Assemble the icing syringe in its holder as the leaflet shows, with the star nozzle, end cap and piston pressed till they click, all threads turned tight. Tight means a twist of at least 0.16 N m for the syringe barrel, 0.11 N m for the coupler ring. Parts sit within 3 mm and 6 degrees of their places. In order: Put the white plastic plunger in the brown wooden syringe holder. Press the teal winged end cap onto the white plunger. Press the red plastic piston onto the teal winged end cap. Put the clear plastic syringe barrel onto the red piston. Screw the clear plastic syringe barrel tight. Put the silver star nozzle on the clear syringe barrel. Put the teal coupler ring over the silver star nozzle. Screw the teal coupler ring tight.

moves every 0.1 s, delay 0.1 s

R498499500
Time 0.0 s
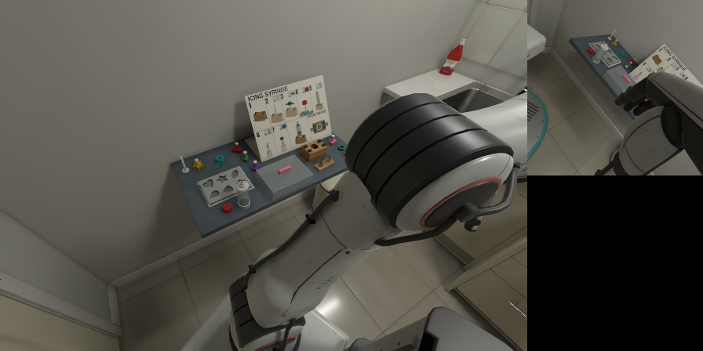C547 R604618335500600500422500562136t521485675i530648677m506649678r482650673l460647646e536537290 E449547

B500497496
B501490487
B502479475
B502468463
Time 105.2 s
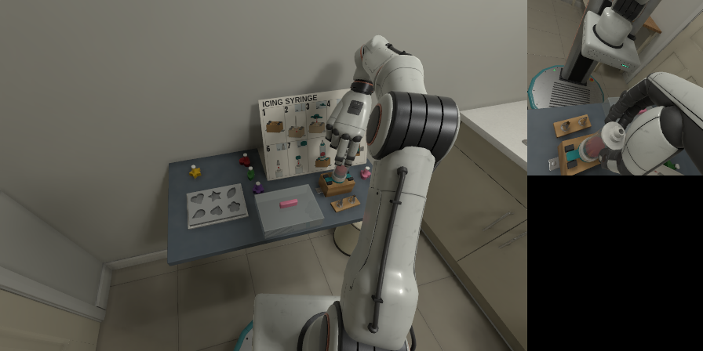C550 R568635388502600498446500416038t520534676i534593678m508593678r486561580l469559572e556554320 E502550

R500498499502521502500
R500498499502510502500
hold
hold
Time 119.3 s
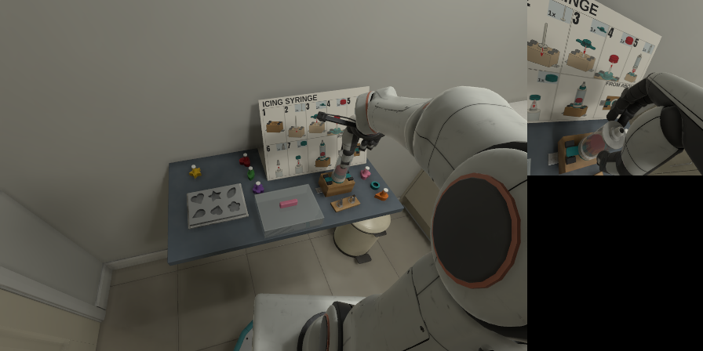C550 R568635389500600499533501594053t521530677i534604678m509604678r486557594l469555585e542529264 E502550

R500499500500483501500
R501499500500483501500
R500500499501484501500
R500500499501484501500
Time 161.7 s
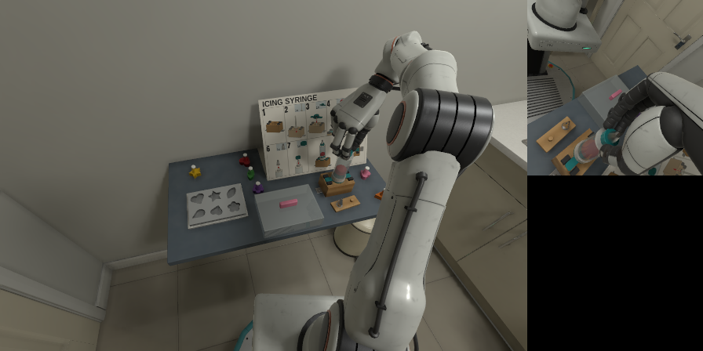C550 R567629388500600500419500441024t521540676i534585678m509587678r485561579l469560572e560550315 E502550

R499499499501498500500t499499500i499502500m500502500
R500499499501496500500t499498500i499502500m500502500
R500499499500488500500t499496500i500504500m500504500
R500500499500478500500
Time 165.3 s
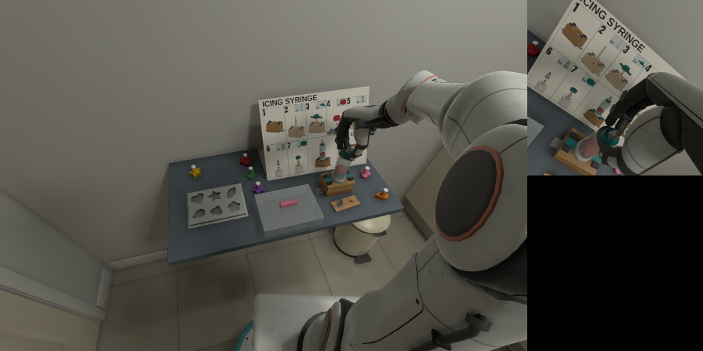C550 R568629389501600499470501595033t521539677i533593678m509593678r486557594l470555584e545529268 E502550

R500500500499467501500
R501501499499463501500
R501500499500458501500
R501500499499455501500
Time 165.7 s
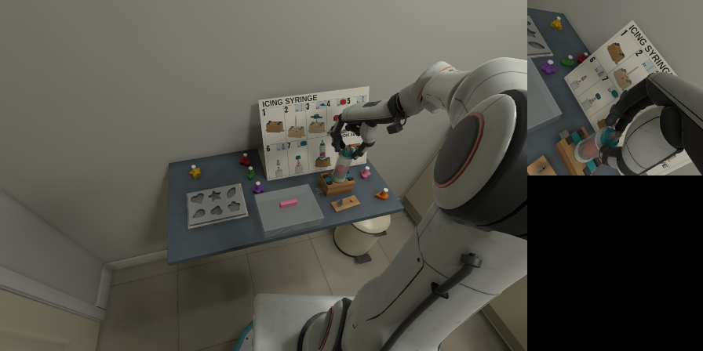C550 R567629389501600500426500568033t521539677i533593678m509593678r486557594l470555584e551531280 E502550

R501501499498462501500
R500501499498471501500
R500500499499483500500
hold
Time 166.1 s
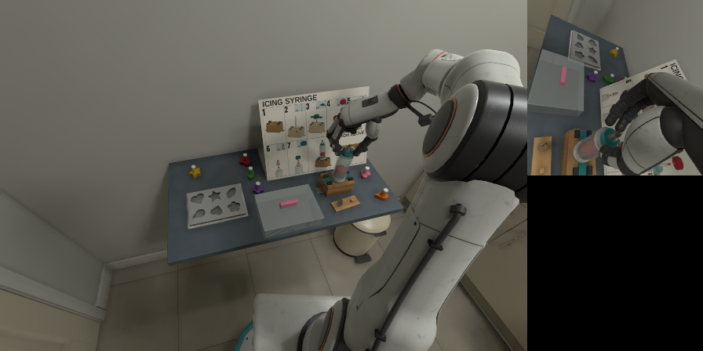C550 R567629389500600501402500522033t521539677i533593678m509593678r486557594l470555584e558537295 E502550

hold
hold
Rt500502500i500498500m500498500
R500499498499501501500t500505500i500495500m500496500
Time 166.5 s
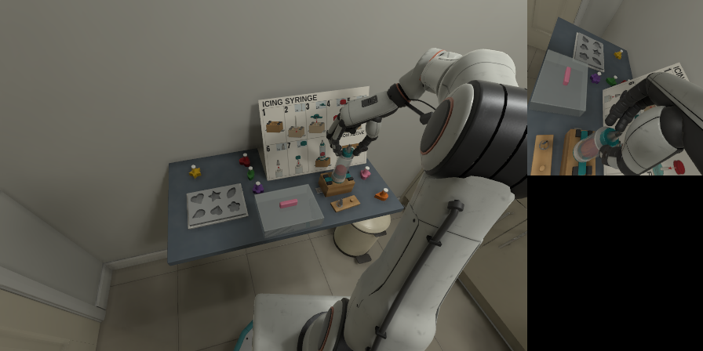C550 R567629389500600500402500520032t521539677i533593678m509593678r486557594l470555584e559538296 E502550

Rt500501500m500496500
R500500498500501500500t500499500i500495500m500495500
R499500499500501500500i500495500m500495500
R499499499500503500500i500495500m500500501
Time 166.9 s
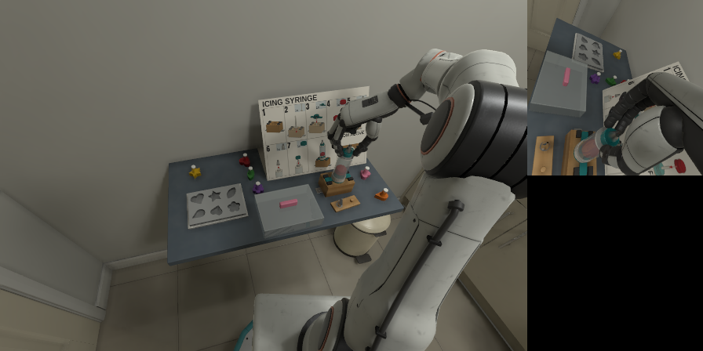C550 R567629389500600500402500521027t521539677i533587678m509588678r486557594l470555584e559538296 E502550

R500499499500512500500t501502500i500499500m500499500
R501499499500522500500t501511497i500497498m500496498r500500499l500500499
R501499498501534500500t502519495i499493497m499492496r500500496l501500496
R500499499501543499500t503525493i498489496m499489495l501501496
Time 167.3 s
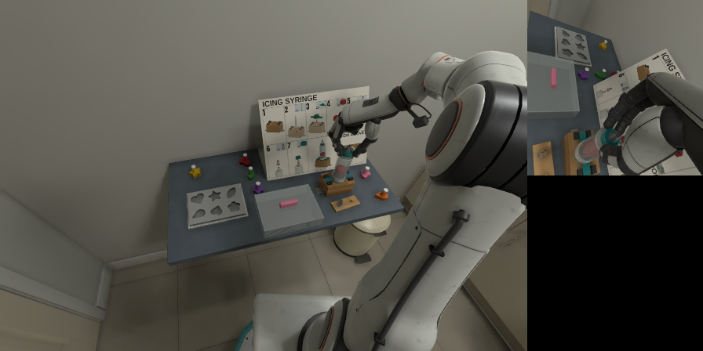C550 R567629389499600499410500544024t521541676i534585678m509587678r486557593l469555584e557536292 E502550

R500498498501544499500r500500496l501501496
R500498499501541499500m500489496r500500496l501501496
R500498499502536499500r500501496
R500498499502529499500r500501496l500501497
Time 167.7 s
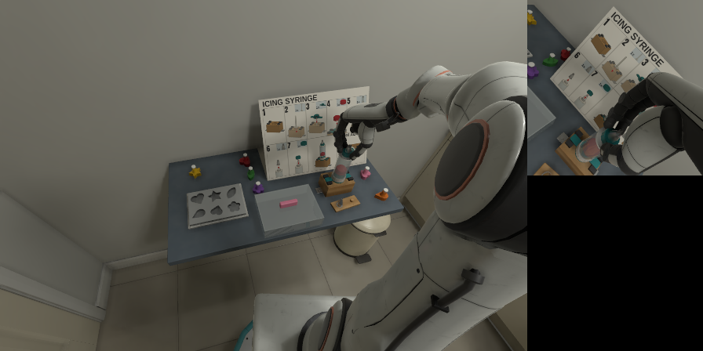C550 R568629389499600498459501591022t521543676i534585678m509587678r486557586l470557577e547530273 E502550

R500498499501526499500r500501496l500501497
R500499499501524499500
R500499498501523499500t502522493i498488496r499501496l500501497
R500499498500521499500
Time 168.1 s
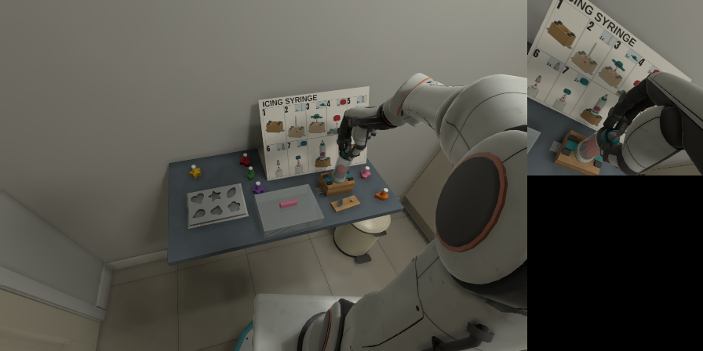C550 R568629389498600499495500600022t521543676i534585678m509587678r486558582l469558574e543529265 E502550

R500499499500520499500
R501499499500519499500m499488495r500502499l500501499
R500499498500519499500
R500499498500519499500
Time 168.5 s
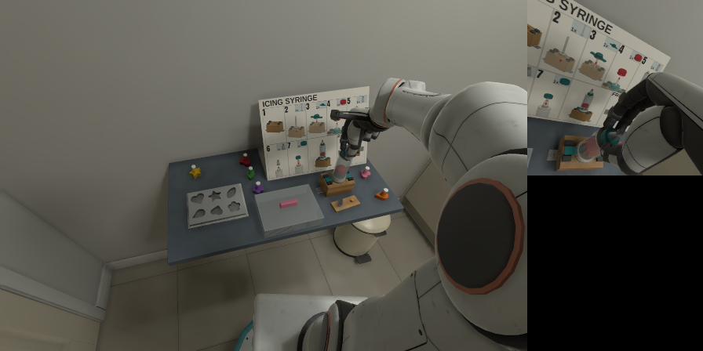C550 R568629389498600500521501598022t521543676i534585678m509587678r486560580l469559572e542528262 E502550

R501499499500519499500
R501499499499520499500
R501499498499521500500
R501499498500521500500
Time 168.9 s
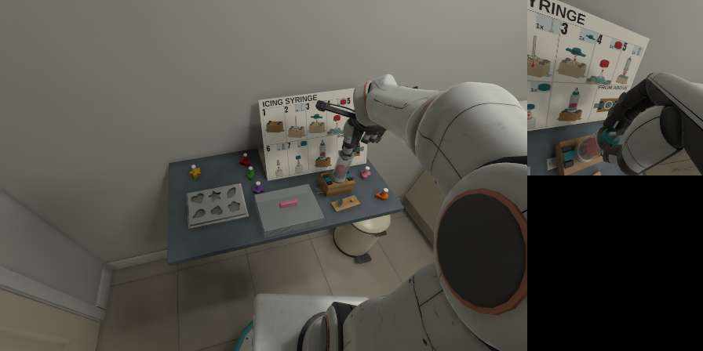C550 R568629389499600500553501585022t521543676i534585678m509587678r486560580l469560572e542528262 E502550

R500499498500522499500
R500499499499529499500
R501499499499537500500
R501499498499543500500
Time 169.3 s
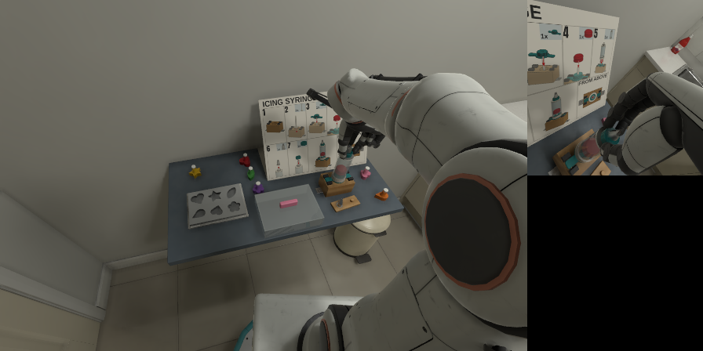C550 R568629389499600501580500561022t521543676i534585678m509587678r486560580l469560572e542529266 E502550

R501499498499548500500
R501499498499549500500
R500499498498549500500
R500499498498549501500
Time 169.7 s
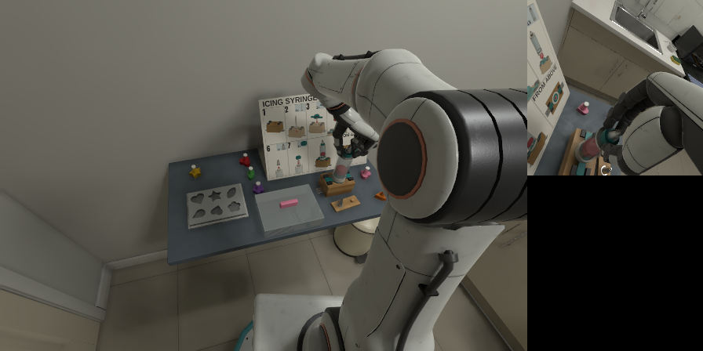C550 R568629388500600502599500483022t519543676i534585678m509587678r486560580l469560572e540534289 E502550

R500499497499550501500t506522493r500501499
R500499497499544501500
R500499498499534502500t511523494
R500499499499522502500
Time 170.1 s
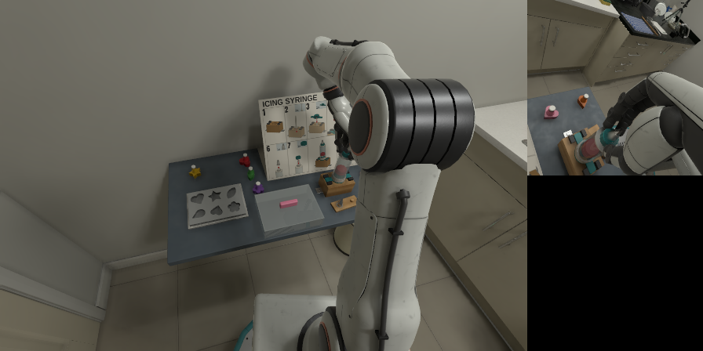C550 R568629388501600501568500427021t516543676i535584677m509586678r486561579l469560572e541542307 E502550

R500500498499509501500
hold
Rt512522494
hold
Rt507512498i498494499m500494498
R500499498t499500500i500499500m500499500
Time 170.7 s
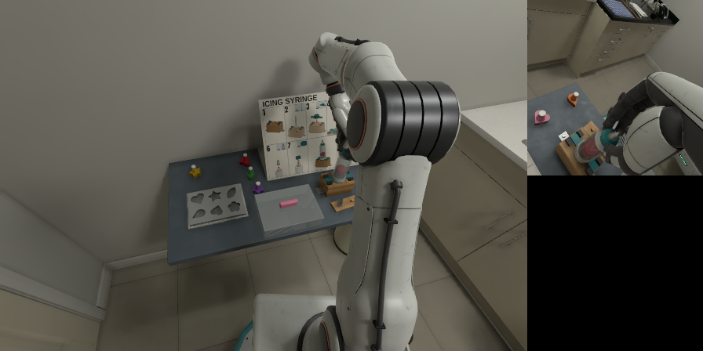C550 R568629388500600500562500422022t516542676i535585678m509587678r486561579l469560572e542544309 E502550

Rt500499500i500501500m500501500
Rt500499500i500502500m500502500
Rt501499500i500502500m500502500
Rt501498500i500502500m500503500
Rt503492500i500511500m500509500r500498505l501498505
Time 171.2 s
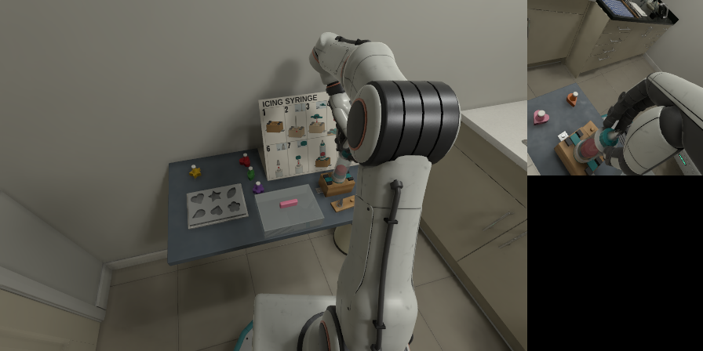C550 R568629388500600500562500422027t515540676i535587678m509589678r486561579l469560572e542544309 E502550

Rt505491500i499514499m500510499l500498504
Rt504495500i499510500m500508500r500496506l501497508
Rt503499500i499503500r500498507l500499505
Rr500499506l500500504
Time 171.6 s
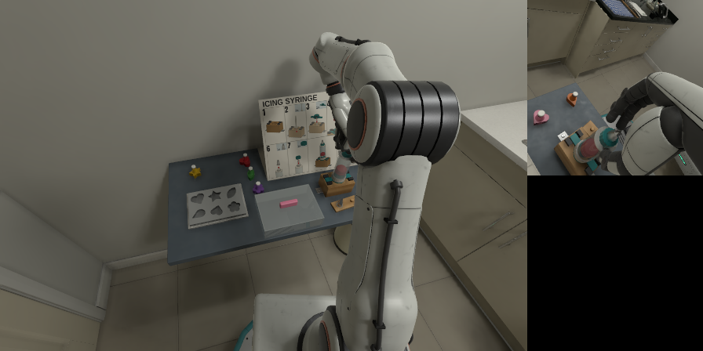C550 R568629388500600500562500421047t520532676i534600678m509600678r486557587l469556580e542544309 E502550

Rr500501505l501500502
Rr500500503l501500502
R500499499r500500503l501500502
Rl500500502
R500498499l500499502
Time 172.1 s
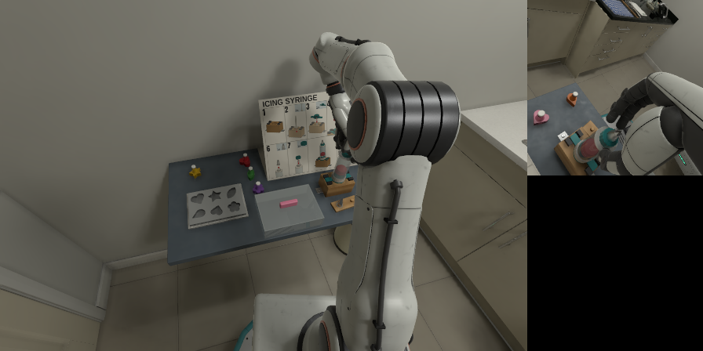C550 R568629388500600500562500421046t521532676i534600678m509600678r486557593l470556583e542544309 E502550

R500492499
R500480499l501499501
R501471498
R500468498502500500500
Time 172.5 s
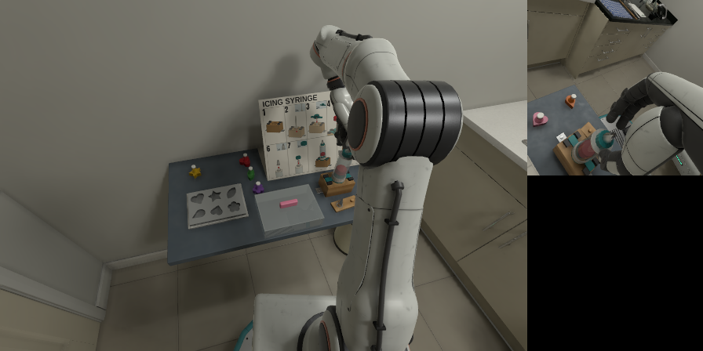C550 R568623388500600500562500422046t521532676i534600678m509600678r486557594l470555585e542543309 E502550

R494471494506498499500
R483474485512495497500
R475476478516494495500
R470480474518494495500
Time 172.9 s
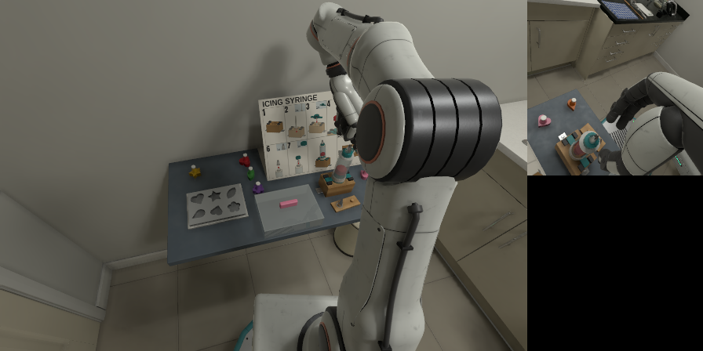C550 R562610384504598517567510426046t521532676i534600678m509600678r486557594l470555585e539534291 E502550

R468486473519493495500
R469488473518494495500
R474490477514495495500
R483493486509497497500
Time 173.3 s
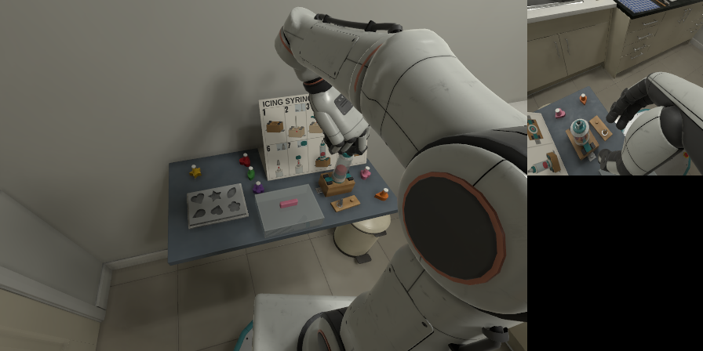C549 R550605376508591541574522436046t521532676i534600678m509600678r486557594l470555585e539529270 E502550

R493497494
hold
hold
R501499500500500500500
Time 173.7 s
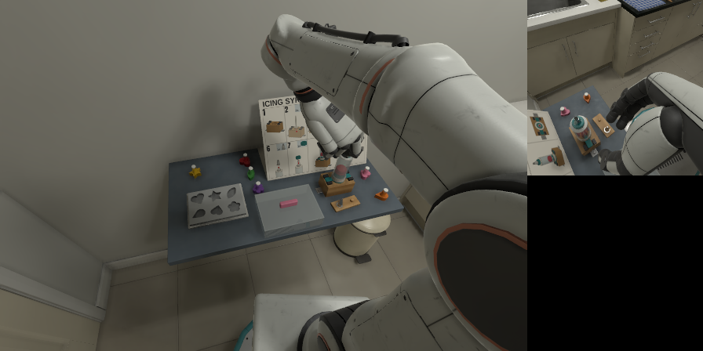C550 R547604373509588546575524439046t521532676i534600678m509600678r486557594l470555585e541528262 E502550

hold
hold
hold
hold
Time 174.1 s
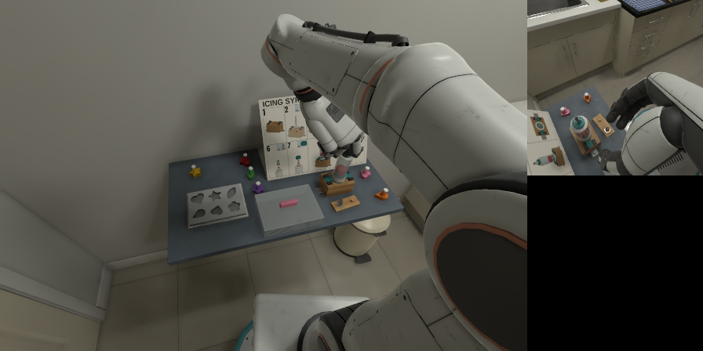C550 R547604373509588546576524439046t521532676i534600678m509600678r486557594l470555585e541528262 E502550

hold
hold
hold
hold
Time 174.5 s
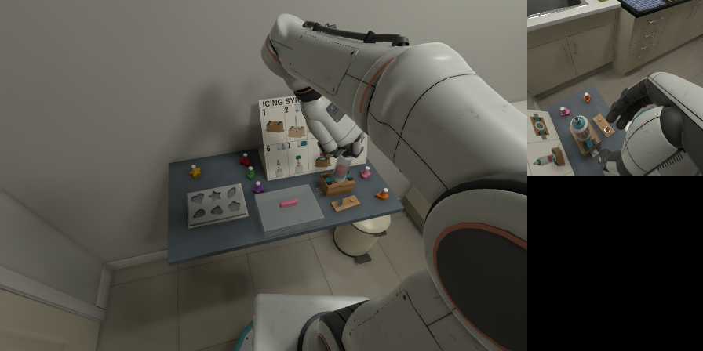C550 R547604373509588546575524439046t521532676i534600678m509600678r486557594l470555585e541528262 E502550

hold
hold
hold
hold
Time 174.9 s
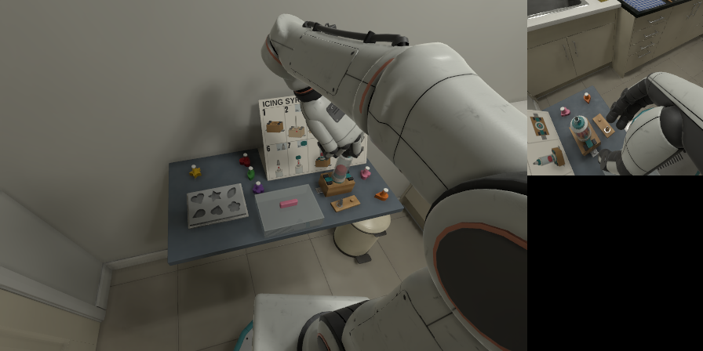C550 R547604373509588546575524439046t521532676i534600678m509600678r486557594l470555585e541528262 E502550

done
